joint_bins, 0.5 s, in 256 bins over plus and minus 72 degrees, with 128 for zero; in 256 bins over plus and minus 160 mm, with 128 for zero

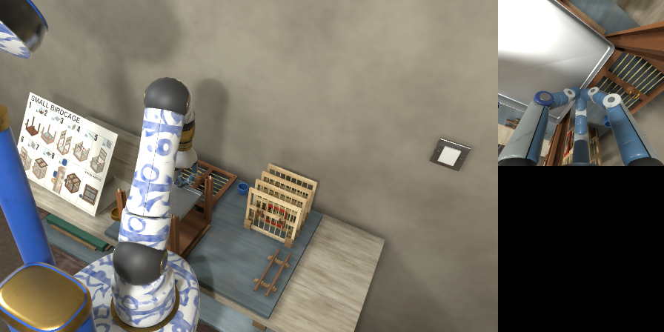R joints -16 33 8 104 -5 44 26, 484 176 165, -2 0 -100, 100 2 -2, 0, tips 0 -9 145, 4 4 145, -6 3 145. Torso joints 585. Base. Camera -366 -392 1107, 71 29 -64, 44 -89 9

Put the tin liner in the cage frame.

125 145 125 129 125 109 130 85 128 128 128 128 128 128 128 128 128 128 128 128 128
